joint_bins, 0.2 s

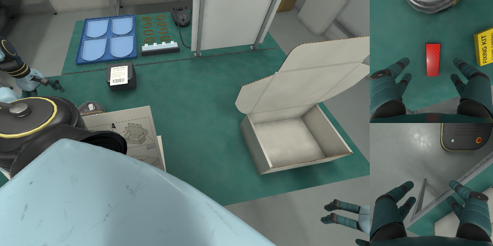R joints 105 89 -124 132 77 -76 -45, 330 -322 97, 0 0 -100, 0 100 0, 67, tips 18 -41 131, 19 42 132, -19 41 131, -19 -41 131. L joints 76 110 -111 58 113 -65 -40, 132 752 69, 0 -1 -100, -95 -30 0, 82, tips 19 49 131, 19 -49 131, -19 -50 131, -19 49 131. Torso joints 665. Base. Head 35 60. Camera 106 39 598, 41 29 -87, 57 -82 0

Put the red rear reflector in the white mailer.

128 128 128 128 128 128 128 153 128 128 128 128 128 128 128 128 128 128 128 128 126 128 129 128 129 129 128 189 128 128 128 128 128 128 128 128 128 128 128 128 128 128 128 128 128 128
